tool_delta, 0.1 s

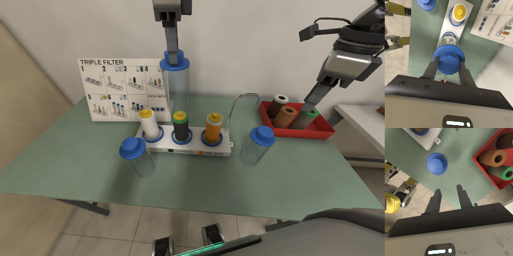R 298 199 267, 0 100 0, 65 0 76, 38. L -46 116 356, 0 100 0, -4 0 100, 46. Base. Head -12 48. Camera 490, 0 74 67, 100 0 0

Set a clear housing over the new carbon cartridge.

R500500500 L500500503500500500490 B500500500
